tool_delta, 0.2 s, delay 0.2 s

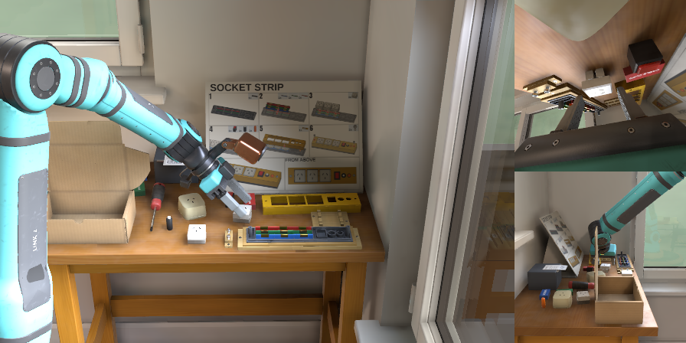R -33 873 1471, 67 73 -11, 16 0 99, 60. Base. Camera 918, 0 47 88, 100 0 0

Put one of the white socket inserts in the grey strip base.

R511500512 B500500500
